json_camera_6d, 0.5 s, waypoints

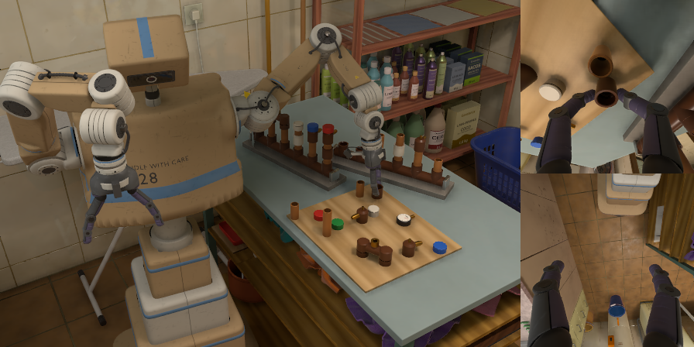R -280 113 1173, 3 84 53, 94 -21 28, 126, tips 0 -74 146, 0 74 147. L 360 45 1755, 20 85 48, 29 -52 80, 27, tips 0 21 145, 0 -23 146. Base. Camera 1826, -4 -85 -53
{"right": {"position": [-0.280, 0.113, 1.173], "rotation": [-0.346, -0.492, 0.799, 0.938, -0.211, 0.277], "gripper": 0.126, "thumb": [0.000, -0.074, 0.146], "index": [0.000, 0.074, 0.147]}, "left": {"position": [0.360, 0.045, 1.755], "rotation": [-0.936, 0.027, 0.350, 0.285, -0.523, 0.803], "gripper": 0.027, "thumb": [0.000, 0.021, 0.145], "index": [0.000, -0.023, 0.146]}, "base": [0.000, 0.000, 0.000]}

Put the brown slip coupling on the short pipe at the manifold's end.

{"right": {"position": [-0.280, 0.113, 1.173], "rotation": [-0.346, -0.492, 0.799, 0.937, -0.212, 0.276], "gripper": 0.126, "thumb": [0.000, -0.074, 0.146], "index": [0.000, 0.074, 0.147]}, "left": {"position": [0.423, -0.005, 1.710], "rotation": [-0.874, -0.072, 0.481, 0.452, -0.488, 0.747], "gripper": 0.010, "thumb": [0.000, -0.021, 0.118], "index": [0.000, 0.034, 0.101]}, "base": [0.000, 0.000, 0.000]}
